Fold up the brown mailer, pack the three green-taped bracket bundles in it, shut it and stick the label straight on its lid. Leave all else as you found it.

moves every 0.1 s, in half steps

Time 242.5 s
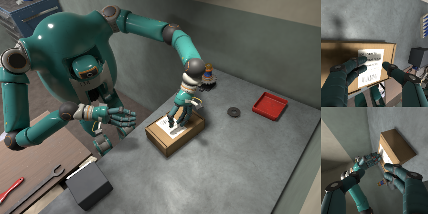C546 R457653382596528500473593524044t500469645i512530646m488530647e334667377 L499666387466588468431453445034t500526646i512475647m488475647e503619478

L450508564
L475524534
L494526506
L499514497
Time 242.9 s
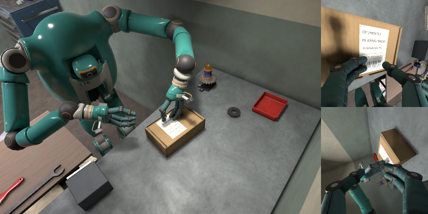C546 R457653382596528500473593524044t500469645i512530646m488530647e334667377 L492669396466588468431453445033t500526646i512476646m488476646e506621488

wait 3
Li500498501m500498501
Li500497501
Lm500497501
hold
Li500496501
Lm500496501
L498504499
L500494500i500496501
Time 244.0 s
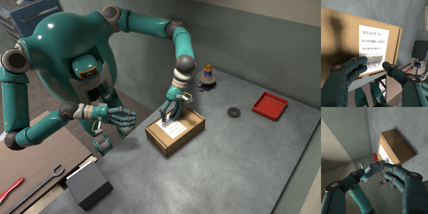C546 R457653382596528500473593524044t500469645i512530646m488530647e334667377 L492669396466588468431453445034t500526646i512476646m488475646e506621488

L505482503i500496501m500496501
L523466512499500497500m500498500
L540458526500498496500i500501500m500501500
R499500502 L561458539499498493500m500502500
